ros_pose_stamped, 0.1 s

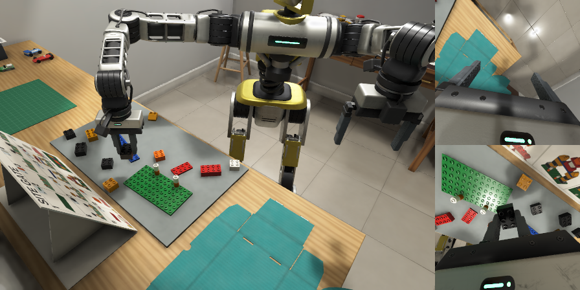R 441 -428 122, 0 -1 -100, 18 -98 0, 30. L 499 157 286, 0 0 -100, 0 100 0, 110. Base. Camera 991 -116 661, -75 -7 -66, -13 99 3
right_pose: {position: {x: 0.4406, y: -0.4283, z: 0.1223}, orientation: {x: 0.996, y: 0.092, z: -0.003, w: 0.003}}
right_gripper: {position: 0.0305}
left_pose: {position: {x: 0.4992, y: 0.1569, z: 0.2858}, orientation: {x: 0.000, y: 1.000, z: 0.000, w: 0.000}}
left_gripper: {position: 0.1100}
base: {forward: 0.0000, left: 0.0000, turn_left: 0.000}

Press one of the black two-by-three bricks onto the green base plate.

right_pose: {position: {x: 0.4674, y: -0.3740, z: 0.1253}, orientation: {x: 0.970, y: 0.242, z: 0.000, w: -0.003}}
right_gripper: {position: 0.0004}
left_pose: {position: {x: 0.4993, y: 0.1570, z: 0.2860}, orientation: {x: 0.000, y: 1.000, z: 0.000, w: 0.000}}
